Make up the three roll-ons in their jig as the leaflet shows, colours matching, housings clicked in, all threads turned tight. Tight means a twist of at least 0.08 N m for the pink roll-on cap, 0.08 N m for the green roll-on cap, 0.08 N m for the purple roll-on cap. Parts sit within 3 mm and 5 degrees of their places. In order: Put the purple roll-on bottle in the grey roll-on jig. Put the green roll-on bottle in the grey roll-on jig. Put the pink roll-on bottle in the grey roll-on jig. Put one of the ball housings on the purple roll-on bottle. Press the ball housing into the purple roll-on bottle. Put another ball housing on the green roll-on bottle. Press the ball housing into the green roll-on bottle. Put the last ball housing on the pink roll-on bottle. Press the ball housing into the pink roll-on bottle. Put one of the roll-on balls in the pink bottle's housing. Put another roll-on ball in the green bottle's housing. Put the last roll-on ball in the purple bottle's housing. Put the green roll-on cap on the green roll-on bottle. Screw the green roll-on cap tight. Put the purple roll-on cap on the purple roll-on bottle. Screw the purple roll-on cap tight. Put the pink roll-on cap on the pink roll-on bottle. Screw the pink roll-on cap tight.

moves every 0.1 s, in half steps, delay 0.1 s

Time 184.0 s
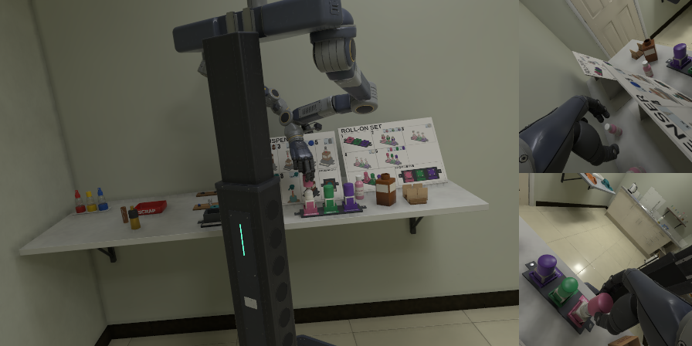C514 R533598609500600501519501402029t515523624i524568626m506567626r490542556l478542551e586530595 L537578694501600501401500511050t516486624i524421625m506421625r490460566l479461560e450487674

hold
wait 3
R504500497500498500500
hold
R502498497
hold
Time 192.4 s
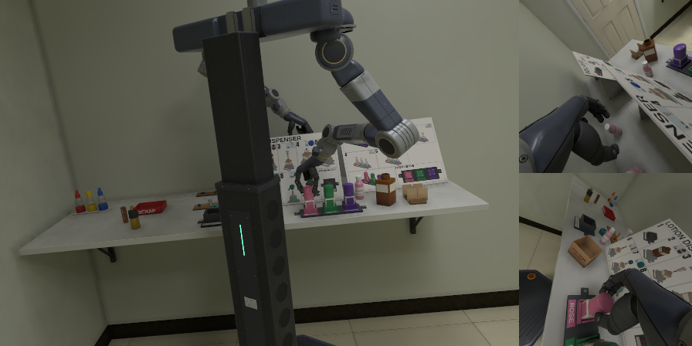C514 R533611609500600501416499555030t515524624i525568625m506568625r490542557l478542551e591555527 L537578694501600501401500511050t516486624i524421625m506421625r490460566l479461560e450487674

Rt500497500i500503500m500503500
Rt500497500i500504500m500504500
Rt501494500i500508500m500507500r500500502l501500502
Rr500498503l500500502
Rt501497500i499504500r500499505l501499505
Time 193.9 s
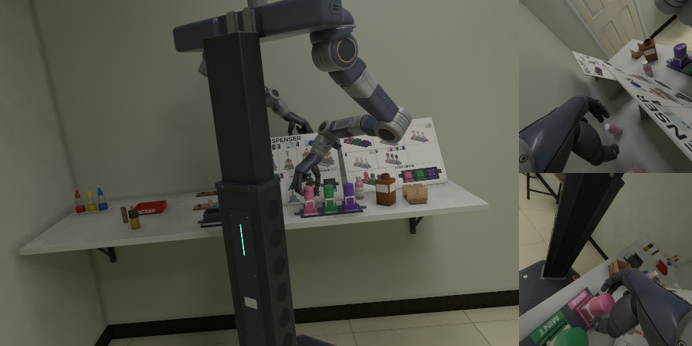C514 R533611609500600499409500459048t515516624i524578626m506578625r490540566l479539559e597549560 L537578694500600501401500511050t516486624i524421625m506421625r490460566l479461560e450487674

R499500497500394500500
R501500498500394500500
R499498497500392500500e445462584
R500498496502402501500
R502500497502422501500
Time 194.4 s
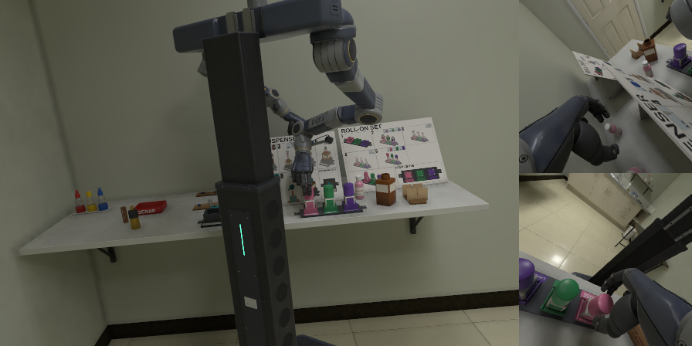C514 R533611609500600499488499401048t515516624i524578626m506578625r490540566l479539559e586537589 L537578694501600501401500511050t516486624i524421625m506421625r490460566l479461560e450487674

R502500497500446500500t500505500i500495500m500495500
R502500497500472500500
Rt500505500i500495500m500495500
Rt500504500i500494500m500495500
R499498497500500500500t500504500i500494500m500495500
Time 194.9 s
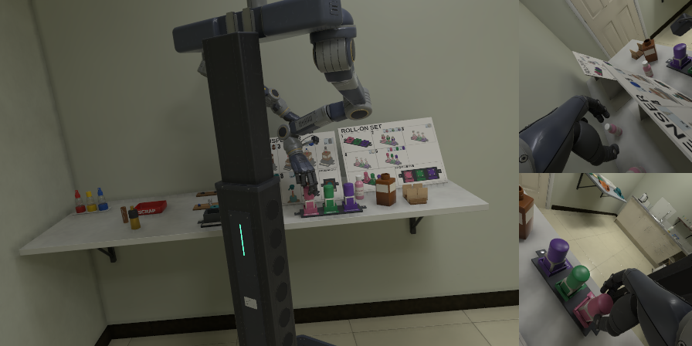C514 R533611609500600500531500405038t515520624i524573626m506573625r490540566l479539559e580534595 L537578694501600501401500511050t516486624i524421625m506421625r490460566l479461560e450487674

Rt500504500i500494500m500495500
R499500497500510500500t500499500i500499500m500495500e503496502
R501500498500530500500t500504499i500497499m500499499
R501500498500554500500t501514497i499493498m500496498r500500498l500500498
R502502497500574500500t502523494i498490497m500492497r500500497
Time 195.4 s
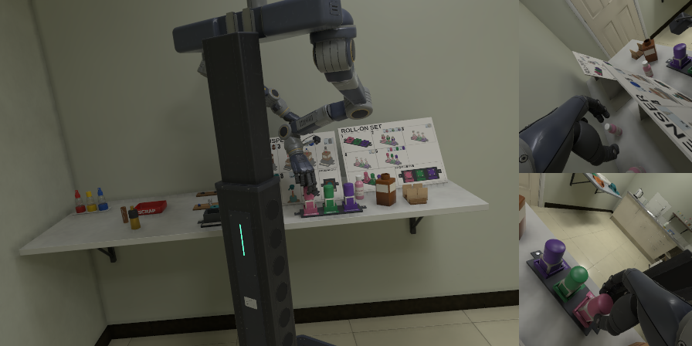C514 R533611609500600500521499402033t515520625i524568626m506568625r490540566l479539559e582534595 L537578694501600501401501511050t516486624i524421625m506421625r490460566l479461560e450487674

R500502496500586500500t503522494i498489497m500491497r500500497l501500497e544526445
R499500497501592498500t503522494m500490496r500500497
R499500497501592498500t503524493i499487496m500489496r500500497l501501498
R499500497502590501500r500500497l500500498e539532414
R502500497502590501500r500500497l500500498
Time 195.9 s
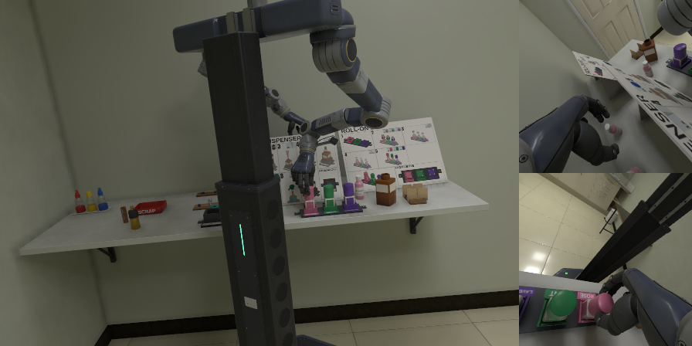C514 R533611609501600499444500417029t514523624i524568625m506567625r490540561l479540556e593542578 L537578694501600501401500511050t516486624i524421625m506421625r490460566l479461560e450487674

R502500497500590500500i498488497l500500498
R500502496500592500500t504524493r500501497l500501498e508534395
R500502496501592498500
R502502497501590498500
R501502498500590500500r499501499l500501498
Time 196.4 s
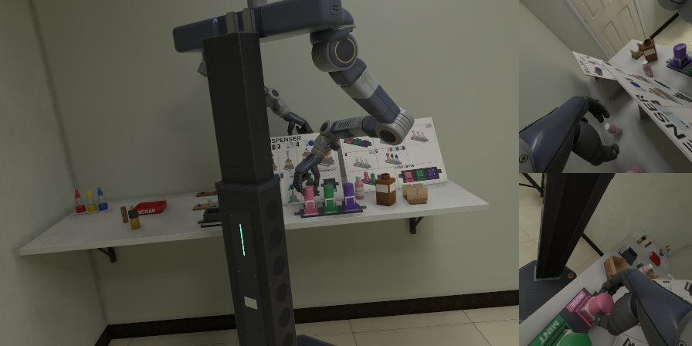C514 R533611609500600500401500489029t515524624i525567625m506568625r490541557l479540553e597552550 L537578694501600501401500511050t516486624i524421625m506421625r490460566l479461560e450487674

R501502498500584500500
R501500498498568499500
R501500498498546499500t502514497i498493498m500494498
R501500498500524500500t500501500i500499500m500499500l500500501
R502500497500510500500t500499500i500501500m500501500
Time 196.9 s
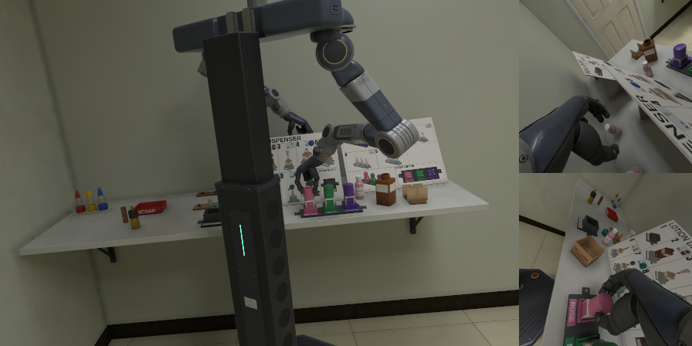C514 R533611609500600500416500554029t515523624i525568625m506568625r490542556l478541551e591556529 L537578694501600501401500511050t516486624i524421625m506421625r490460566l479461560e450487674

R500500496t500498500i500503500m500503500
Rt500497500i500504500m500504500r501500500
Rt500494500i500508500m500507500r500500502l500500501
Rm500507500r501497503
Ri499505500r500499506l501497504
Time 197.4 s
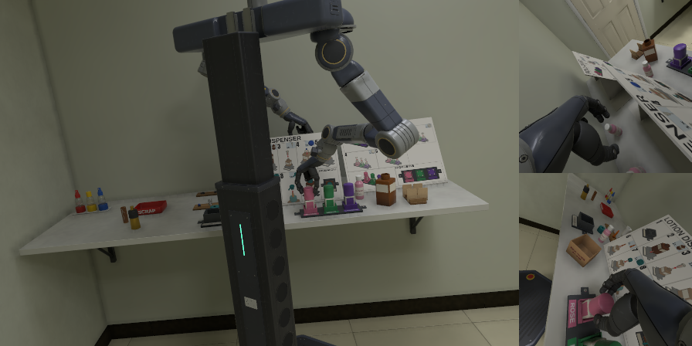C514 R533611609500600499419500558039t515519624i525573626m507573625r490542557l478541552e590556527 L537578694501600501401500511050t516486624i524421625m506421625r490460566l479461560e450487674

Rt500499500r500499504l501499503
R501500498500494500500r500499503l501498504
R501500498500474500500r500500502l501499503
R500500496500450500500r500500502
R500500496501426498500r500500502l500500502
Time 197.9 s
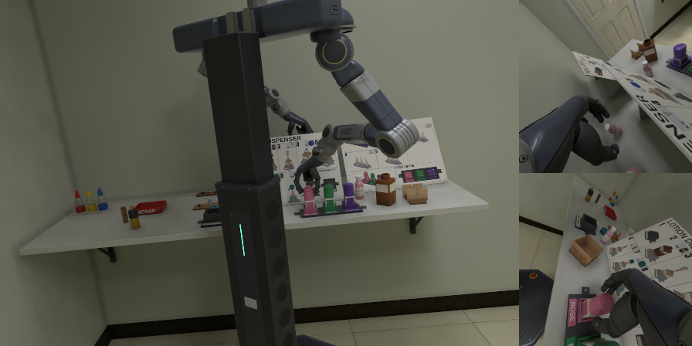C514 R533611609500600499414501551047t514515624i524578626m507578625r490539563l479539557e591555530 L537578694501600501401500511050t516486624i524421625m506421625r490460566l479461560e450487674

R499500497500410500500r500500502
R498498499500404500500
R498498499500404500500r500501501l500500501
R499498497500404500500
R499498497502404501500
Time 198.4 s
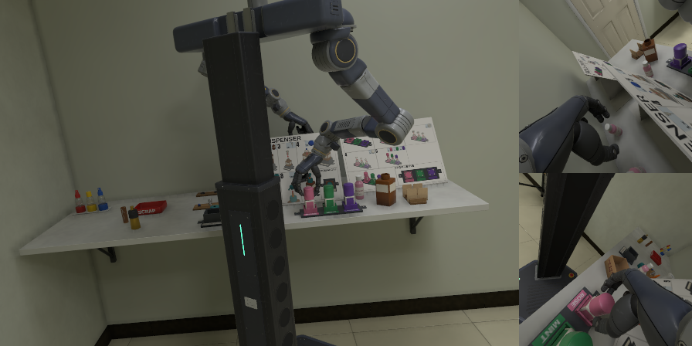C514 R533611609501600499404501472048t515515624i524578626m507578625r490540566l479539559e597550556 L537578694500600501401500511050t516486624i524421625m506421625r490460566l479461560e450487674

R499498497502404501500e479460607
R499498497500404500500
R499500497500404500500
R499500497500406500500e452466579
R499500497500406500500
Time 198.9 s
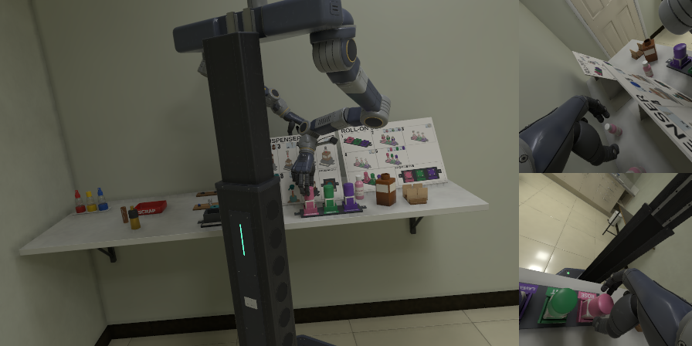C514 R533611609500600500464500407048t514515624i524578626m507578625r490540566l479539560e590540583 L537578694500600501401500511050t516486624i524421625m506421625r490460566l479461560e450487674

R501498498500410500500
R502498497500426500500
R502500497500448500500t500505500i500495500m500496500e476480528
R499500497500472500500
R499498497500488500500t500505500i500495500m500496500
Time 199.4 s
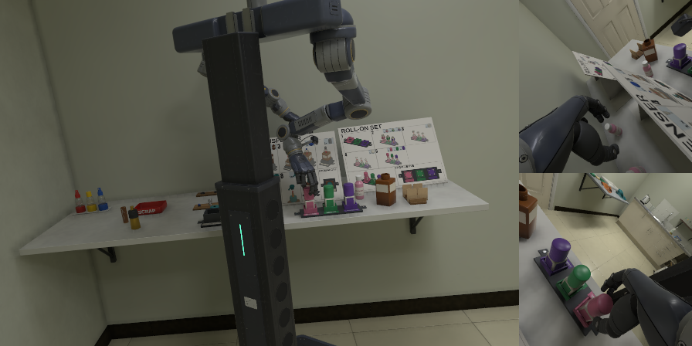C514 R533611609500600500537500407046t515516624i524577626m507577625r490540566l479539560e580533596 L537578694501600501401500511050t516486624i524421625m506421625r490460566l479461560e450487674

Rt500504500i500494500m500496500
Rt500504500i500495500m500496500
R501500498t500504500i500494500m500496500
R501500498500508500500t500499500i500499500m500496500
R499502497500526500500m500496501
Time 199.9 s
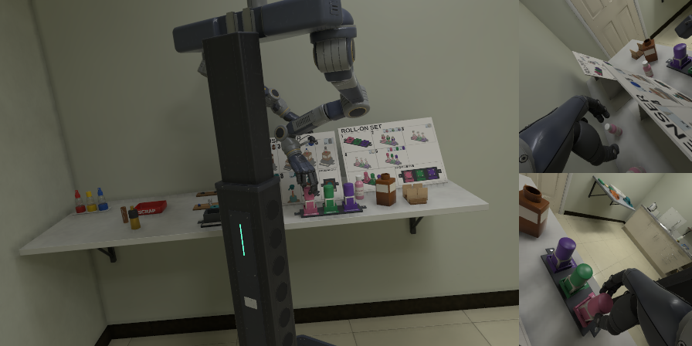C514 R533611609500600500542500409033t514522625i524569626m506570625r490540566l479539560e579533597 L537578694501600501401500511050t516486624i524421625m506421625r490460566l479461560e450487674

R500502496502548501500t501503499i499497499m499500500
R502502497502570501500t502518496i499490498m500494498r500500498l500501499
R501502498500584500500t504531491i498484496m499488495r500500497l501500497e541524454
R499502497500588500500t504532490i498484495m500487494l501501497
R499502497500590500500t504528491m500488495r500500497
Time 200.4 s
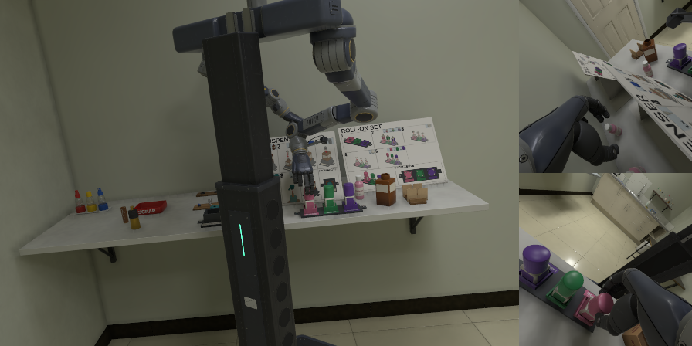C514 R533611609500600500492500400029t514523624i524567626m506568625r490540564l479539558e586537590 L537578694501600501401500511050t516486624i524421625m506421625r490460566l479461560e450487674

R500502496500590500500t505531489i497483494m500486494r500500497l501500498e543530423
R500502496502590501500t505535487i497482494m499485494l500500498
R500502496502590501500t506536487r500500497l500500498
R499502497500590500500i497481494l500500498e518534401
R500502496500590500500r499500497l500501498
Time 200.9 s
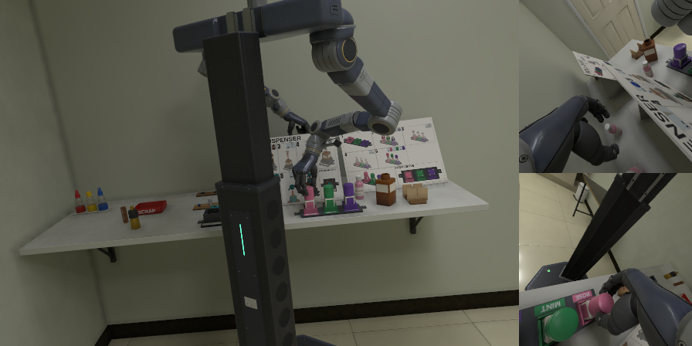C514 R533612609500600500419500442028t513524624i524567625m506567625r491540560l479540555e596547567 L537578694501600501401500511050t516486624i524421625m506421625r490460566l479461560e450487674

R500502496500586500500r499501498l500501498
R499502497500580500500
R499502497501572498500
R499502497501560498500r500501499l500501499
R501502498500550500500
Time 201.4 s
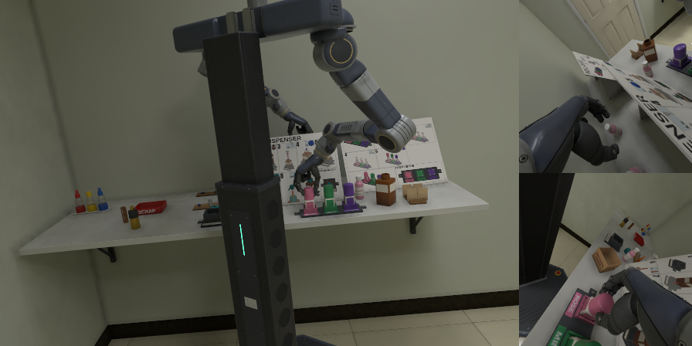C514 R533612609500600500401500517028t513524624i524567625m505567625r490541558l478541552e594555540 L537578694501600501401500511050t516486624i524421625m506421625r490460566l479461560e450487674

R501502498500544500500
R501502498500538500500t509535486m500484493r500501499
R501500498500530500500
R501500498500522500500
hold
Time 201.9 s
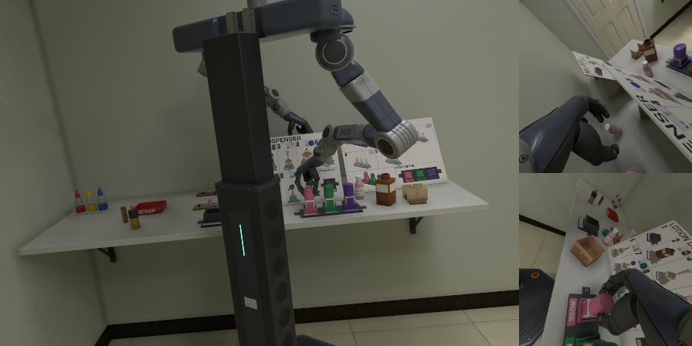C514 R533612609500600500415500553028t511524624i524567625m506568625r490542556l478542551e590556528 L537578694501600501401500511050t516486624i524421625m506421625r490460566l479461560e450487674

hold
Rt510532489i497483494m499485494r500501500
R501500498501498498500t504515497i499492498m500493498
Rt500499500i500501500m500501500r500499500
Rt500498500i500502500m500502500r500499500
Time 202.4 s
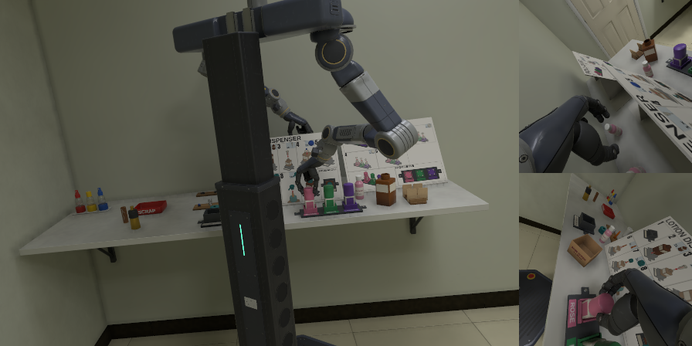C514 R533612609500600500417500556028t511524624i525567625m506568625r490543556l478542551e590556528 L537578694501600501401500511050t516486624i524421625m506421625r490460566l479461560e450487674

R501502498500500500500t500498500i499503500m500503500
R499500497500496500500t500497500i500503500m500503500
R499498497500480500500t502492500i499509500m500509500r500499502l500499502
R499498497500464500500t503493500m500506500r500499506l500499503
R499496497502456501500t503496500
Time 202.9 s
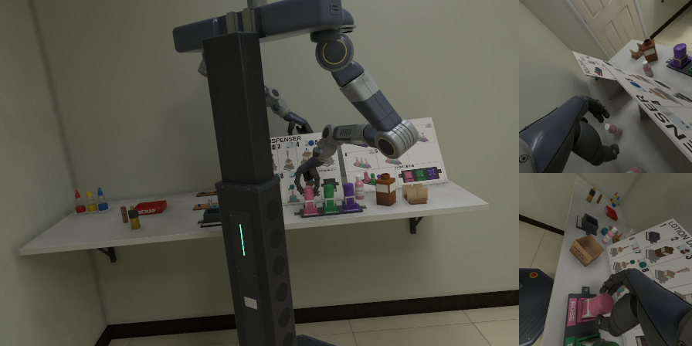C514 R533612609501600500414501550040t511519624i524573626m506574625r490542557l478541552e591556529 L537578694501600501401500511050t516486624i524421625m506421625r490460566l479461560e450487674

R499496497502458501500t503507500i500494500m500495500r500499507l501498507
R498496499500472500500t502507500i500494500m500495500
R499498497500488500500i500494500m500495500l501499504
R500500496500496500500t500504500i500494500m500495500
Ri500494500m500495500
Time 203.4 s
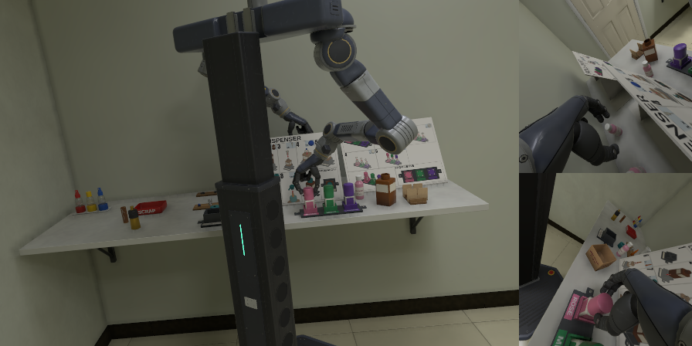C514 R533611609500600501403500523036t515521624i524572626m506573625r490540566l479539560e594555538 L537578694500600501401500511050t516486624i524421625m506421625r490460566l479461560e450487674

Rt500498500i500498499m500495500
Ri500500499m500498500
Rt501514497i499492498m500495498r500501499l500500499
R501500498500502500500t503530492i498485497m499490496r500500497l500500497
R501502498500516500500t503530491i498485496m499489495l501500497
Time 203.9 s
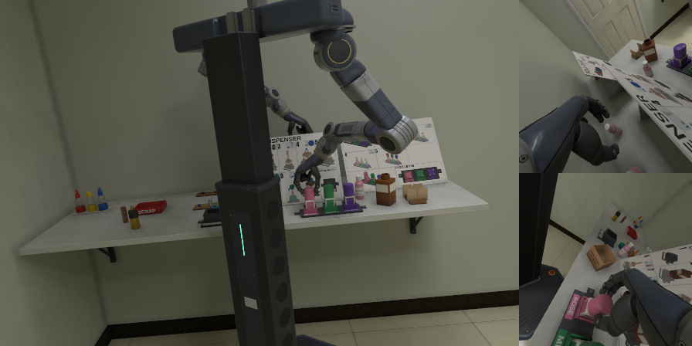C514 R533611609500600501402500522032t515521624i524568625m506568625r490540565l479539559e594555538 L537578694501600501401500511050t516486624i524421625m506421625r490460566l479461560e450487674

R501502498500528500500t503525493m500490496r500500497
R501504498500534500500t504527492i498484495m500488495r500500497l501501497
R501504498500534500500t507530490i498483495m500486495
R500504500500532500500t509534488i497482494m499484494r500500497l500500498
R502504501500528500500t511535487m499483493r500500497l500500498
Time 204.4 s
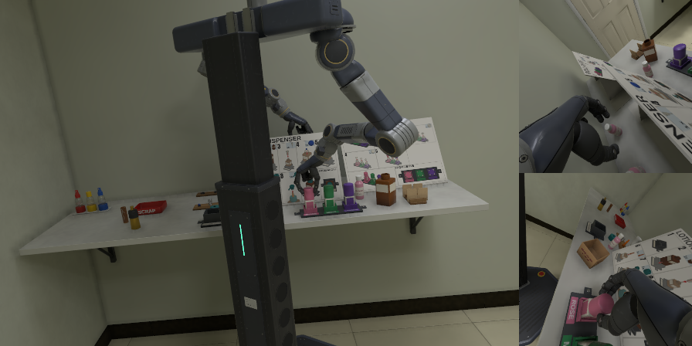C514 R533611609500600500410500544029t510524624i525566625m507569625r491540561l479540555e592555531 L537578694501600501401500511050t516486624i524421625m506421625r490460566l479461560e450487674

R502502501501518498500l500500498
Rt513534487r499501498l500501498
hold
Rt515535487i496483494m498482493l500501499
Rt512527492i497487496m499486495r500501499
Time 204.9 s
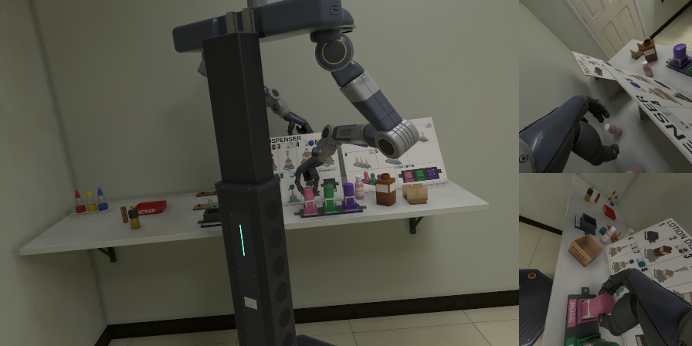C514 R533611609500600500416500555028t508525623i525566625m507569625r490541557l479541552e591556528 L537578694501600501401500511050t516486624i524421625m506421625r490460566l479461560e450487674

R503504499500500500500t504509499i499495499m500495499r501500500
R503504499500498500500t500499500i500501500m501501500l500499500
Rt500498500i500502500m500502500r500499501
Rt500497500i500503500m500503500
Rt500497500i500504500m500504500
R499496497t503491500i499512500m500509500r500500503l500500502
